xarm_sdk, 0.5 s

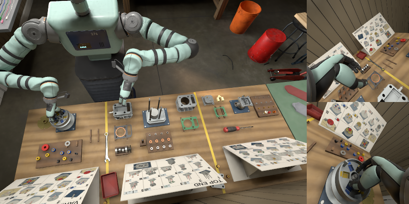R 383 -240 92, 5 8 -100, 88 -48 0, 17, tips 13 20 104, 13 60 105, 5 38 52. L 407 134 279, -5 -26 -97, -98 17 0, 30, tips 13 -18 105, 18 -61 105, 4 -60 105. Base. Camera 775 202 965, -43 10 -89, 14 99 5
right.set_servo_cartesian([383.2, -239.6, 91.6, 179.8, -5.2, 61.2])
right.set_gripper_position(175)
right.move_thumb(13.5, 19.5, 104.5)
right.move_index(13.2, 59.6, 105.0)
right.move_middle(5.2, 37.9, 52.3)
left.set_servo_cartesian([406.7, 134.4, 279.0, 179.9, -15.1, -100.0])
left.set_gripper_position(314)
left.move_thumb(13.3, -18.2, 104.8)
left.move_index(17.7, -60.8, 105.2)
left.move_middle(3.5, -60.4, 105.1)
base.move(0.0, 0.0, 0.0)

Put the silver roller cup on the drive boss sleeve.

right.set_servo_cartesian([382.9, -240.4, 69.1, 180.0, -10.4, 61.5])
right.set_gripper_position(19)
right.move_thumb(14.9, 38.7, 99.2)
right.move_index(15.5, 41.7, 99.8)
left.set_servo_cartesian([406.4, 134.4, 279.1, 179.9, -15.2, -100.0])
left.set_gripper_position(315)
left.move_thumb(13.1, -18.2, 104.9)
left.move_index(17.7, -60.4, 105.3)
left.move_middle(3.5, -61.1, 105.3)
base.move(0.0, -0.2, 0.0)
